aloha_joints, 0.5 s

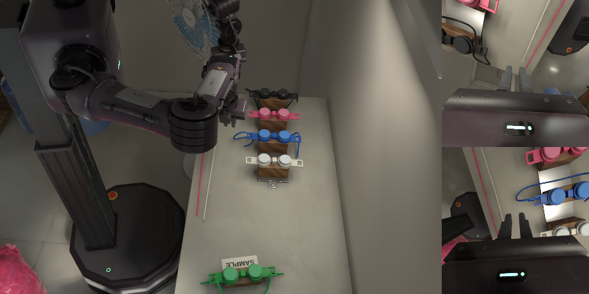R joints 98 39 -110 114 -57 -3 94, 442 -65 142, 12 26 -96, 93 -36 2, 14. L joints 112 32 -125 105 -63 12 76, 467 149 149, 0 0 -100, -100 -8 0, 14. Torso joints 765. Base. Camera 304 -945 1057, 8 65 -76, 99 -13 -1
[1.953, 0.555, -2.175, 1.838, -1.107, 0.203, 1.319, 0.13, 1.714, 0.680, -1.916, 1.997, -1.001, -0.051, 1.649, 0.13, 0.765, 0.000, 0.000, 0.000]

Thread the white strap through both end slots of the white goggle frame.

[1.766, 0.437, -2.245, 1.847, -0.956, 0.018, 1.227, 0.13, 1.830, 1.005, -2.029, 2.227, -1.130, -0.042, 1.485, 0.13, 0.762, 0.000, 0.000, 0.000]
